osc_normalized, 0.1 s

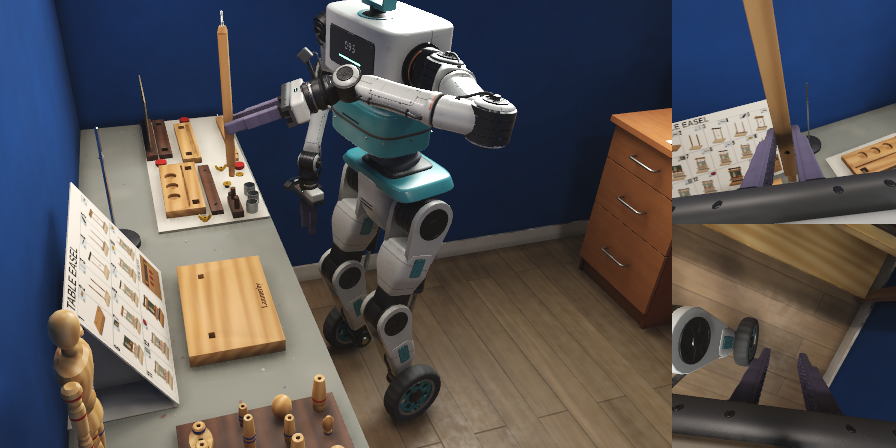R 71 -340 486, 0 0 -100, 1 -100 0, 42. L 535 153 1166, 83 -44 -35, -47 -88 1, 23. Base. Camera 1016 1333 1728, -45 -71 -54, -85 52 3

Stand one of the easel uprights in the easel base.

[0.000, 0.000, 0.000, 0.000, 0.000, 0.000, 0.34, 0.000, -0.003, -0.001, 0.000, 0.000, 0.000, 1.00, 0.000, 0.000, 0.061]
